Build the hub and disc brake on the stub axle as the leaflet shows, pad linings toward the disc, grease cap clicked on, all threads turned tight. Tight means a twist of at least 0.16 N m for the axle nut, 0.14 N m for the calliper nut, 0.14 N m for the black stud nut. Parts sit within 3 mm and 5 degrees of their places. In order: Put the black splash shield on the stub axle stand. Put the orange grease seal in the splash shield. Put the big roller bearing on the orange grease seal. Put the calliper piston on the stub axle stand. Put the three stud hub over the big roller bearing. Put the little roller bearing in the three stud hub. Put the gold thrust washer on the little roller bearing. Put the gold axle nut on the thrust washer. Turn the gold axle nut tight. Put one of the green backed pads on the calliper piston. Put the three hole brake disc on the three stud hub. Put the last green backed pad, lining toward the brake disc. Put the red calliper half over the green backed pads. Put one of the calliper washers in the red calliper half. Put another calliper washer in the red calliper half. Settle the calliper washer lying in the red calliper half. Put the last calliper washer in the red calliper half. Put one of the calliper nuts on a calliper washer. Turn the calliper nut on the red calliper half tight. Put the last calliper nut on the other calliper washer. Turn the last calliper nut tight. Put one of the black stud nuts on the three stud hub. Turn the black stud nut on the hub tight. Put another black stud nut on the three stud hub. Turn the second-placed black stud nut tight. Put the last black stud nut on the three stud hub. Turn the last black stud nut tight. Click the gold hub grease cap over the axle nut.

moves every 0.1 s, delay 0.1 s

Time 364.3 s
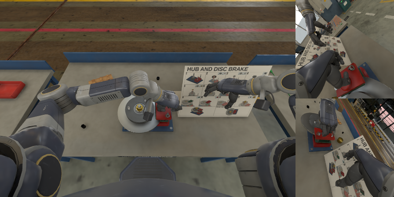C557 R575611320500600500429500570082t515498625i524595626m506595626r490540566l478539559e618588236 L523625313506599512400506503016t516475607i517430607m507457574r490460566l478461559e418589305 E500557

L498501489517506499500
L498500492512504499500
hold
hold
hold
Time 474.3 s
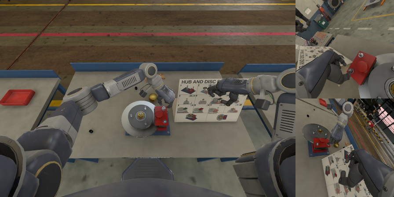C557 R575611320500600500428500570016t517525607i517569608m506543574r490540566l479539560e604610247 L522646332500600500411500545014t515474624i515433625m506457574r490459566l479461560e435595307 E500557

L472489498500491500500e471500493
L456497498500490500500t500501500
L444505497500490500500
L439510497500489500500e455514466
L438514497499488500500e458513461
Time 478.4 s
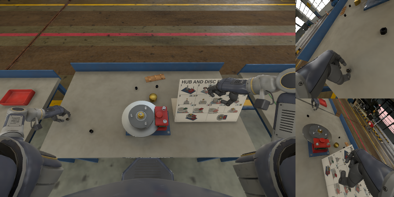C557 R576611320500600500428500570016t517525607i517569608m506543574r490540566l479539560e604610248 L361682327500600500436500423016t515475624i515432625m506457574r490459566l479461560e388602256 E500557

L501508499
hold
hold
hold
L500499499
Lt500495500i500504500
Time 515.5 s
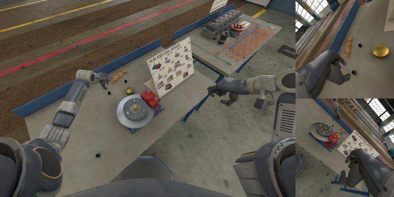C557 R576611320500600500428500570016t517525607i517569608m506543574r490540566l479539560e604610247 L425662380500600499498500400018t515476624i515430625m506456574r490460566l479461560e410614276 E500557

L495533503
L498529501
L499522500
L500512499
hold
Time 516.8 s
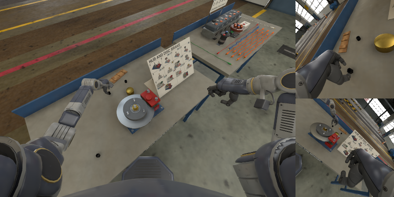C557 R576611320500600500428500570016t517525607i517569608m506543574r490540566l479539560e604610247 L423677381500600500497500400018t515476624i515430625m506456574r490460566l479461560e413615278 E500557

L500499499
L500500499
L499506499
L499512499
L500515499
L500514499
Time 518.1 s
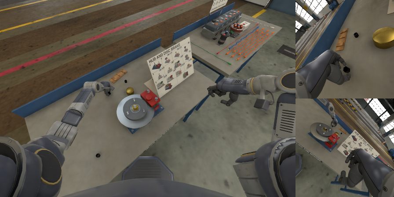C557 R576611320500600500428500570016t517525607i517569608m506543574r490540566l479539560e604610247 L423684382500600500496500400017t515475624i515430625m506456574r490460566l479461560e415615280 E500557

Lt500496500i500503500
Lt500496500i500503500
Lt500496500i500503500
Lt500496500i500503500
Lt500496500i500503500
Lt500499500i499500500
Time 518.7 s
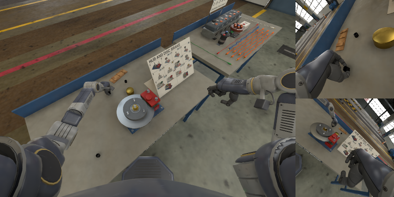C557 R576611320500600500428500570016t517525607i517569608m506543574r490540566l479539560e604610247 L423684381500600500496500400007t515468625i516435625m506456574r490460566l479461560e415615280 E500557

Lt501492497i501507498m500500499r500500499l500500499
Lt501485494i502514495m500500497r500500497l500500497
Lt502481493i503519494
Li503518494m500500497r500500497l501500497
Lm500500497r500500497l501499498
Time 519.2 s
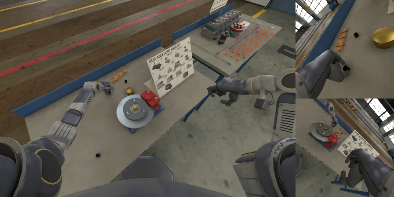C557 R576611320500600500428500570016t517525607i517569608m506543574r490540566l479539560e604610247 L423684381500600500496500400003t515465624i516436625m506456572r490460563l479461557e415615280 E500557

Lm500500497l501499498
Lm500500497r500500497l500500498
hold
L501498498m500500497r500499497l500500498
L507494495500499500500
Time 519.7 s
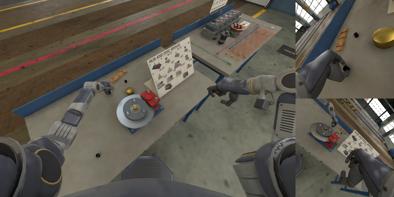C557 R576611320500600500428500570016t517525607i517569608m506543574r490540566l479539560e604610247 L423684381500600500496500400003t515465624i516437625m506456567r490460559l479460554e415615280 E500557

L514488490t502483494m500500497l500499498
L525480483500498500500e501510483
L534473477500496500500m500499498r499499499e505513479
L541467473500495500500e511514479
L545464471500494500500e514513483
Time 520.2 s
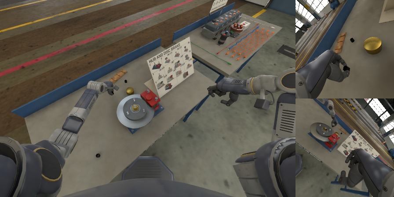C557 R576610320500600500428500570016t517525607i517569608m506543574r490540566l479539560e604610247 L433676375500600500500500400004t515465624i516437625m507456564r490459557l478459552e416619272 E500557

L546463470500493500500r500499499l500499499e515510488
L547463470499493500500e514507494
L547463470499494500500e513504501
L546465470499495500500e512502507
L544470470499495500500e511500511
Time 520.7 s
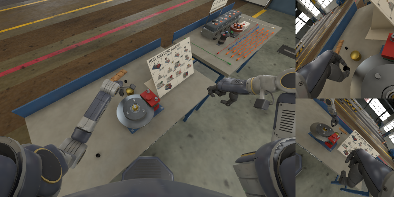C557 R575611320500600500428500570016t517525607i517569608m506543574r490540566l479539560e604610247 L458656360500600501512501401004t515465624i516437625m507455563r490458556l478458551e424625266 E500557

L541478473499496500500e510498513
L529493481499497500500e508499508
L516506489
L506508495
hold
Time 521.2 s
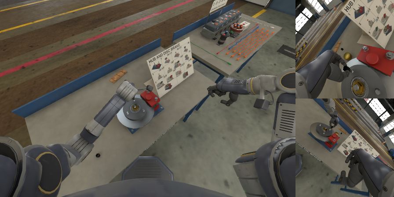C557 R575611320500600500428500570016t517525607i517569608m506543574r490540566l479539560e604610247 L476649349500600500519500402004t515465624i516437625m507455563r490458556l478458551e429625269 E500557

hold
hold
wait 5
L498500499
hold
hold
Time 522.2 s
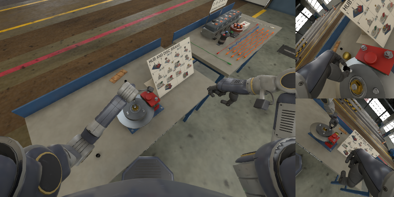C557 R575611320500600500428500570016t517525607i517569608m506543574r490540566l479539560e604610247 L476650348500600500519500402004t515465624i516437625m507455563r490458556l478458551e429625269 E500557

hold
L500499498502500501500
L500500497504500501500
L500504497503500501500
L499508498
L499510499
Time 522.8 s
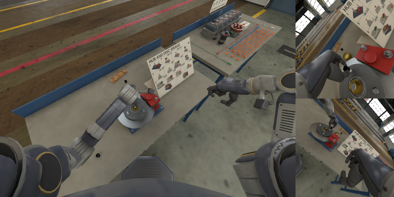C557 R575611320500600500428500570016t517525607i517569608m506543574r490540566l479539560e604610247 L476650348499600503518503402004t515465624i516437625m507455563r490458556l478458551e430626267 E500557

L499510500t504483494r500499500
L499506500
L499502499
hold
hold
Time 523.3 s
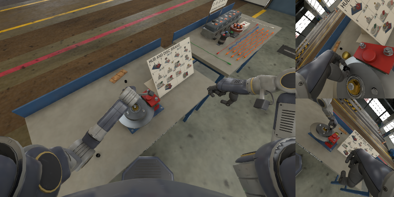C557 R575611320500600500428500570016t517525607i517569608m506543574r490540566l479539560e604610248 L476654348498600503518504402004t516465624i517437625m507455563r490457556l478458551e430627265 E500557

L499501499t501491497i500509497
L499500499t500499500i500500501
Lt500501500i500498500
L498500499t500502500
L494502500498500499500
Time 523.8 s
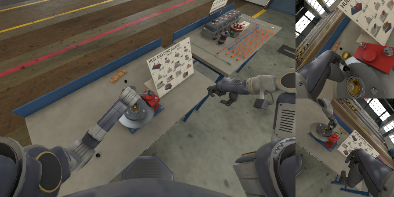C557 R575611320500600500428500570016t517525607i517569608m506543574r490540566l479539560e604610248 L476654348498600503518503402007t516467624i516435625m507455563r490457556l478458551e430627265 E500557

L490502500497500498500
L489501500t500499500
L490500499i500502500
L493500498500501500500
Lt500503500i500501500m500501505r500500503l500501501
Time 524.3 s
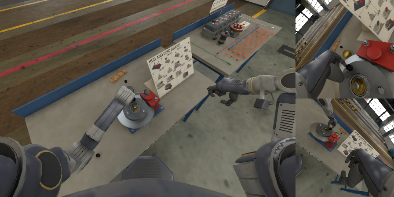C557 R576611320500600500428500570016t517525607i517569608m506543574r490540566l479539560e604610247 L472655348500600500518500402007t516468624i516436625m507455563r490457556l478458551e430627263 E500557

Lt499504500i499499500m500500506r500500504l501502505
L500499499m500501504r500501503l500502504
L500499498i499499500m500500506r500502506l501501506
L501499495
L504499492500499500500i500499500m500500505r500500503l501501504
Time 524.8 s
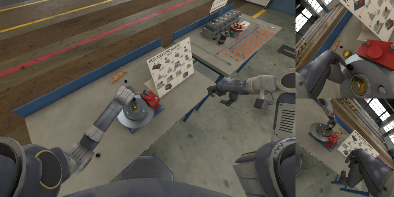C557 R575611320500600500428500570016t517525607i517569608m506543574r490540566l479539560e604610247 L472655348500600500518500402011t515471624i515435625m507456571r490459562l478461557e430628262 E500557

L517499496r500500502l500500502
L528499503l500500501
L521500511i500502500e498491529
L504500514i500504500r500501501
L482499508
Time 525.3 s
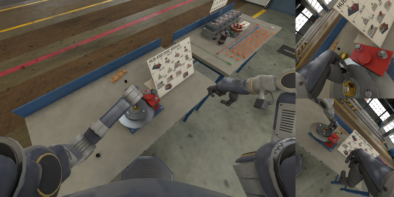C557 R575611320500600500428500570016t517525607i517569608m506543574r490540566l479539560e604610247 L480655350500600500519500402011t515472624i515434625m507456574r490459565l479461560e431625269 E500557

L470499497
L476499487
L492499484t494496499
L515500490t498498500
L528500502
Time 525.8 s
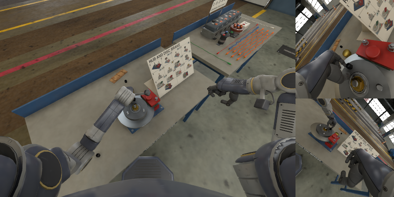C557 R576610320500600500428500570016t517525607i517569608m506543574r490540566l479539560e604610248 L474654347500600500519500402012t514472624i515435626m507456574r490460566l479461560e430628263 E500557

L522500512t501500500
L505500514i501504499
L483499507e492498499
L470499496
L476499487i500499500
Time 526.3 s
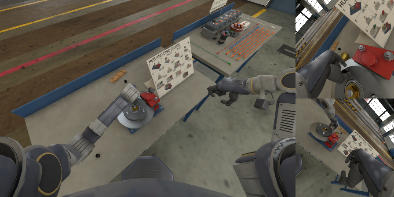C557 R575611320500600500428500570016t517525607i517569608m506543574r490540566l479539560e603610247 L476655350500600500518500402014t519475625i515435625m507456574r490460566l479461560e429625269 E500557

L492499484t495496499
L516500491
L529500502
L522500511
L504499514i500504499
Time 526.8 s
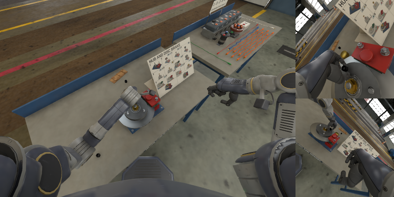C557 R576611320500600500428500570016t517525607i517569608m506543574r490540566l479539560e604610248 L480655348500600500518500402013t514472624i515432626m507456574r490460566l479461560e431626267 E500557

L482498507t501500500i500502500
L470499496i500501500
L476499487e496507477
L492499484t495496499
L516500491t498498500
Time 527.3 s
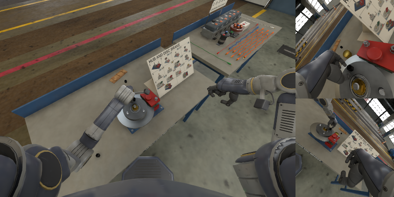C557 R575611320500600500428500570016t517525607i517569608m506543574r490540566l479539560e604610248 L472654349500600500519500402013t516474624i515435625m507456574r490460566l479461560e429627264 E500557

L529501502t500499500
L522500512
L505500514
L482498507
L470499496
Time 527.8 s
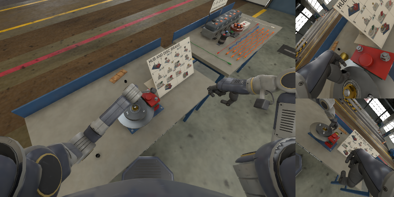C557 R575611320500600500428500570016t517525607i517569608m506543574r490540566l479539560e603610247 L479655351500600500519500402011t515472624i515434625m507456574r490460566l479461560e430625271 E500557

L476499487
L492499484t495496499e500505484
L516500491t498498500
L529500502
L522500511
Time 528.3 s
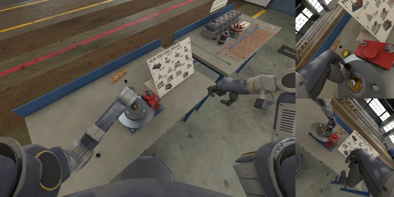C557 R576610320500600500428500570016t517525607i517569608m506543574r490540566l479539560e604610248 L477654347500600500519500402013t515472624i515432626m507456574r490460566l479461560e430627264 E500557

L505500514t501500500
L482498507
L469498496
L476499487t497499500
L493499484t495496499
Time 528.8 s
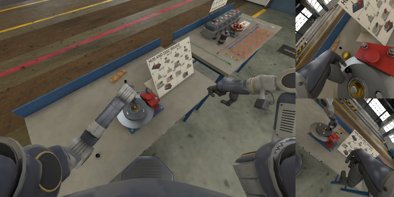C557 R575611320500600500428500570016t517525607i517569608m506543574r490540566l479539560e603610247 L472654349500600500519500402014t518475625i515434625m507456574r490460566l479461560e429626267 E500557

L516500491e501498505
L528500502
L522500512
L505500514
L482499507
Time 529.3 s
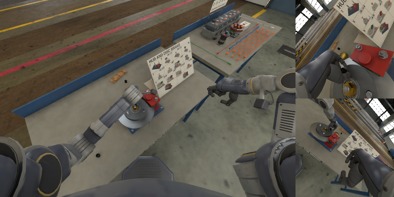C557 R575611320500600500428500570016t517525607i517569608m506543574r490540566l479539560e604610247 L480655350500600500519500402011t515472624i515434625m507456574r490460566l479461560e430625270 E500557

L469499496
L476499487t497499500
L493499484t496495499
L516500491
L529500502t500499500e501493526
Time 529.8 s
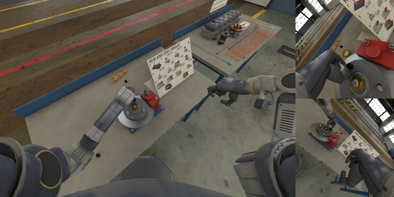C557 R576611320500600500428500570016t517525607i517569608m506543574r490540566l479539560e604610248 L474655346500600500519500402011t514472624i515434625m507456574r490460566l479461560e430628263 E500557

L522500511
L505500514
L482499507
L469498496
L476499487
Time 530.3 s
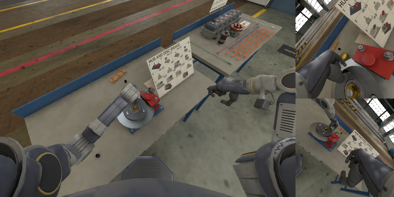C557 R575611320500600500428500570016t517525607i517569608m506543574r490540566l479539560e603610247 L476655350500600500518500402014t519474625i515434625m507456574r490460566l479461560e429625270 E500557

L492499485
L516500491
L529500502
L522500511e499490528
L504500514
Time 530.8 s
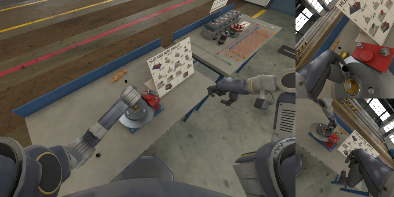C557 R576610320500600500428500570016t517525607i517569608m506543574r490540566l479539560e604610248 L480655348500600500518500402012t515472625i515433626m507456574r490460566l479461560e431626267 E500557

L482499507
L469498496
L476499487
L493499484
L516500491
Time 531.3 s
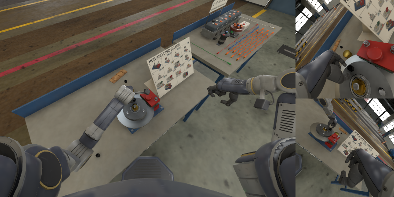C557 R575611320500600500428500570016t517525607i517569608m506543574r490540566l479539560e604610248 L472654348500600500519500402012t515472625i515434625m507456574r490460566l479461560e429627264 E500557

L529500502
L522500512
L505500513e496492519
L482499503
L470499490
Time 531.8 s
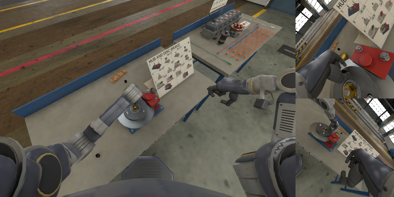C557 R575611320500600500428500570016t517525607i517569608m506543574r490540566l479539560e603610247 L479655350499600500518500402011t515472625i515434625m507456574r490460566l479461560e429625271 E500557

L476499489t498500500
Lt498499499
hold
hold
hold
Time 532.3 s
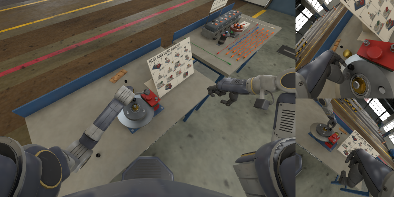C557 R576611320500600500428500570016t517525607i517569608m506543574r490540566l479539560e604610248 L472655348500600500519500402012t515472624i515434625m507456574r490460566l479461560e429627264 E500557

hold
hold
L499499497
hold
L499500499
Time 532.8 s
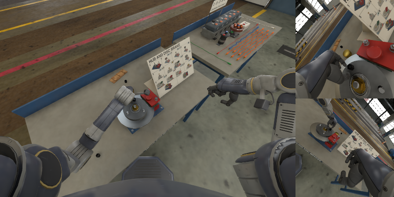C557 R576611320500600500428500570016t517525607i517569608m506543574r490540566l479539560e604610248 L472655348500600500519500402012t515472624i515434625m507456574r490460566l479461560e429627264 E500557

hold
hold
L500499496
L503500493500501499500
L517500497
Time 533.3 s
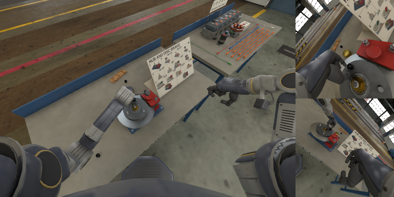C557 R575611320500600500428500570016t517525607i517569608m506543574r490540566l479539560e604610247 L473655347500600500518500402012t515472624i515434625m507456574r490460566l479461560e429627263 E500557

L528499504500500500500
L521499511
L504500514
L482499508
L470499497e492505481
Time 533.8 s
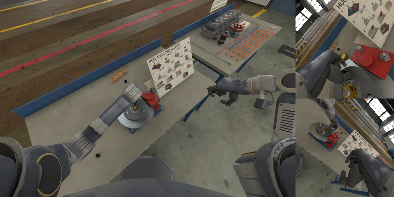C557 R575611320500600500428500570016t517525607i517569608m506543574r490540566l479539560e603610247 L479655351500600500518500402012t515472624i515434625m507456574r490460566l479461560e429625271 E500557

L476499487t497498500e496507477
L492499484t495495500e502506482
L516500490e504500504
L528500502t500499500
L522500511t501500500
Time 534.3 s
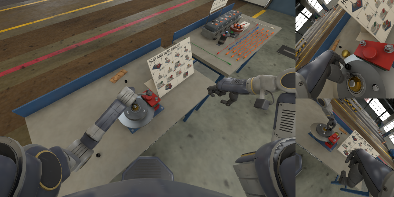C557 R576610320500600500428500570016t517525607i517569608m506543574r490540566l479539560e604610248 L477655347500600500518500402012t514472625i515432626m507456574r490460566l479461560e430627265 E500557

L505500514
L482499507
L469498497
L476499487
L492499484t494495499
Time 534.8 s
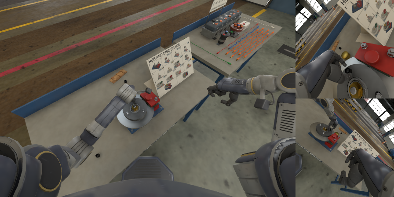C557 R575611320500600500428500570016t517525607i517569608m506543574r490540566l479539560e603610247 L473654350500600500518500402015t518476625i515434625m507456574r490460566l479461560e428626267 E500557

L516500491e502499505
L529500502e501492525
L521500511t501500500
L504500514t501500500
L482499507
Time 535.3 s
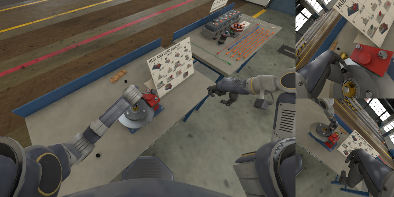C557 R575611320500600500428500570016t517525607i517569608m506543574r490540566l479539560e604610247 L480655350500600500518500402011t515472624i515434625m507456574r490460566l479461560e429625270 E500557

L470499496
L476499487
L492499485t494496499
L515500491
L528500501e502493524
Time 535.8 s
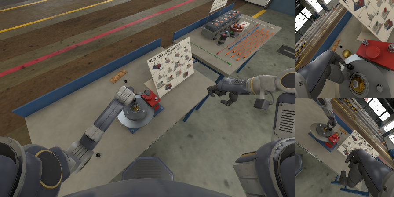C557 R576611320500600500428500570016t517525607i517569608m506543574r490540566l479539560e604610248 L474655347501600500518500402012t515472624i515434625m507456574r490460566l479461560e430627263 E500557

L521500511e499490528
L505500514
L483499503t501500500
L471499490
L476499489t498500500
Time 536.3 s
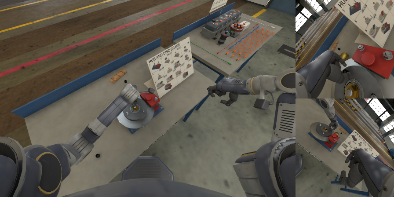C557 R575611320500600500428500570016t517525607i517569608m506543574r490540566l479539560e603610247 L476655349501600500518499402012t519473625i515434625m507456574r490460566l479461560e428625269 E500557

L488499495t496498499
Lt499499500
hold
hold
hold
